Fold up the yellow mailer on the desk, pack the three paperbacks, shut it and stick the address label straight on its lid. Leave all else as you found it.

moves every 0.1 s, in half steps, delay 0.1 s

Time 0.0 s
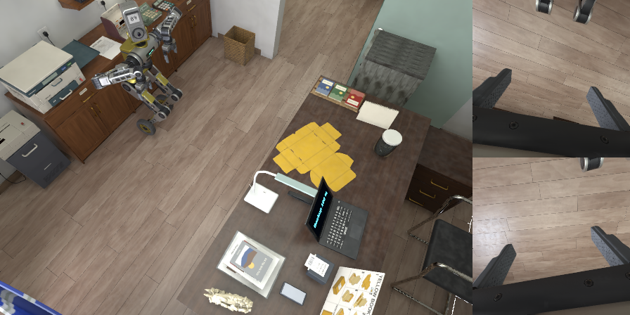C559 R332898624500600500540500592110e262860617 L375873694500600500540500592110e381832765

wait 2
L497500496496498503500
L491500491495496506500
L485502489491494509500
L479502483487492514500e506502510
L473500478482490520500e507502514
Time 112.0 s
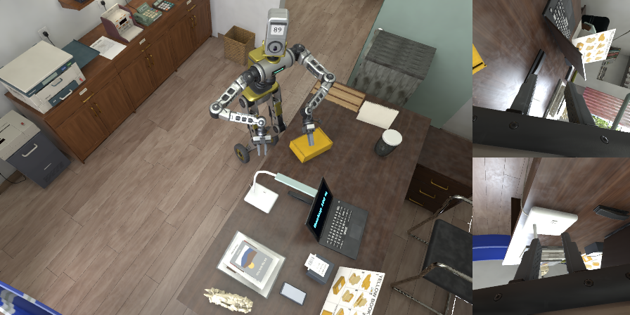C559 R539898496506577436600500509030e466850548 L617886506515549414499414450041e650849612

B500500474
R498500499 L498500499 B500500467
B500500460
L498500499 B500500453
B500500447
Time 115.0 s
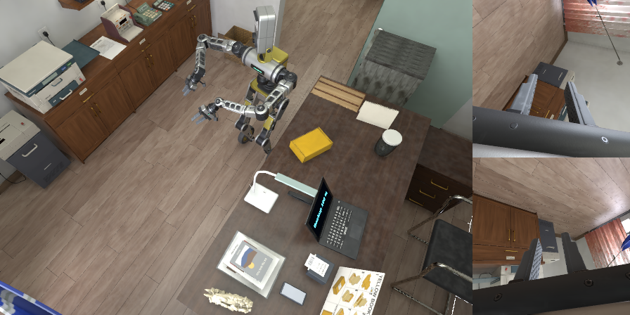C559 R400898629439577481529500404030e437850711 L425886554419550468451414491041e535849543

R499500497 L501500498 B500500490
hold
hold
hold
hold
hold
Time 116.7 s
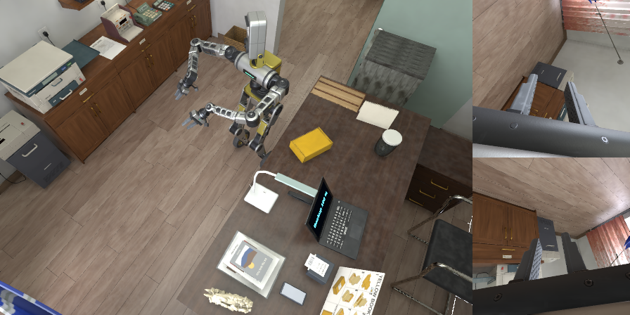C559 R385898615439577482528500404030e423850697 L411886541419549469451414492041e520849529

B550500509
B553500510
B556500510
B559501510
B563501511
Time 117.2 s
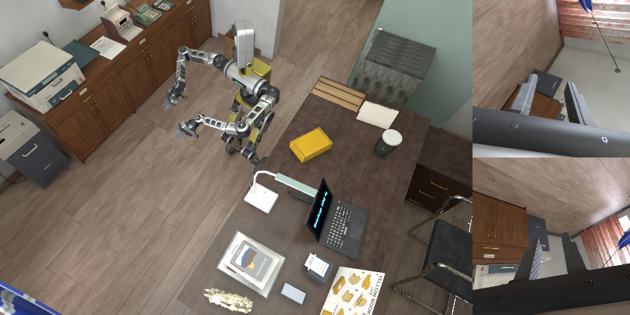C559 R368898591439577480531500405030e402850673 L395886517420549466451414490041e506849508

B566501512
B568501512
B569501512
B571501513
B573500513
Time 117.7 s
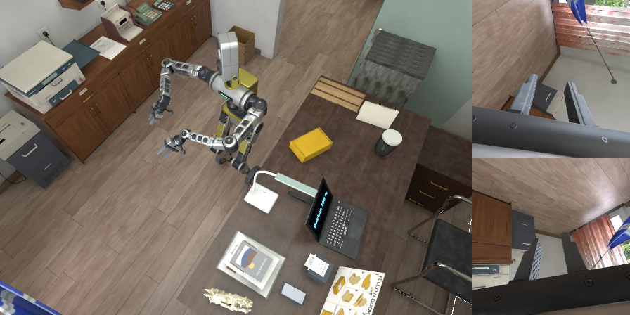C559 R346898557440577477535500406030e377850642 L377886484422549463451414488041e487849481

B575500513
B576501513
B576502514
B577501514
B577501514
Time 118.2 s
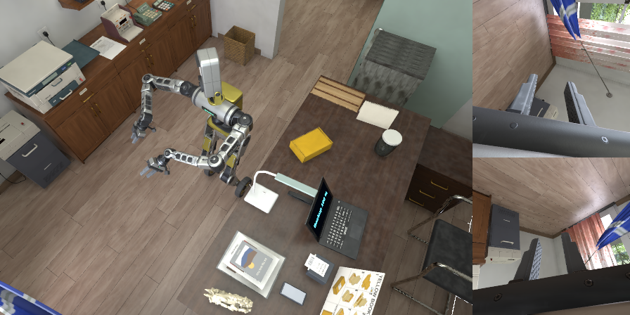C559 R323899518442577474540500408030e350850604 L358886447424550459452414485041e468849449

B577501513
B576501513
B576501513
B575501514
B573501513
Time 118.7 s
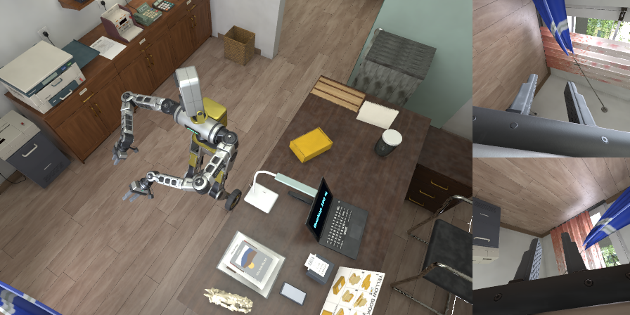C559 R302898477443577471544500410030e324850564 L340886408426550455453414483041e450849416

B571501513
B570500512
B568500512
B565501512
B563501511
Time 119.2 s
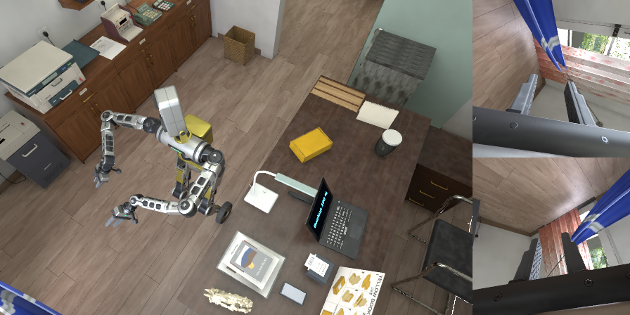C559 R284899438444577469549500413030e302850527 L325887371428550452454414481041e435849384

B560501510
B557500510
B553500510
B550500509
B546501508
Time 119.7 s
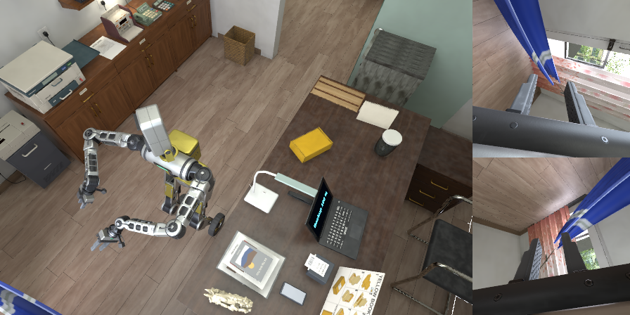C559 R270899406446577467552500415030e285850494 L314887340430550449454414479041e423849357

B542501507
B538500507
B534500506
B529500505
B525500504
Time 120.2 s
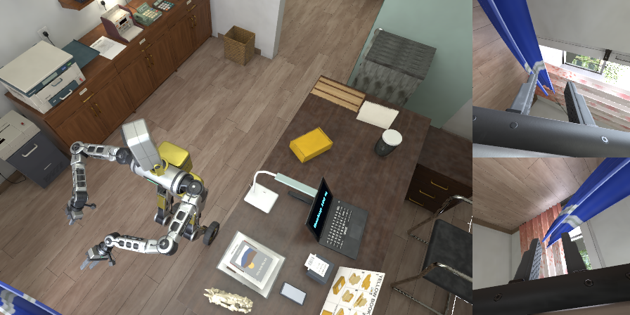C559 R262899382446577465554500416030e274850472 L307887318431550447455414478041e416849338

B520500504
B516500503
B511500502
B507500501
hold
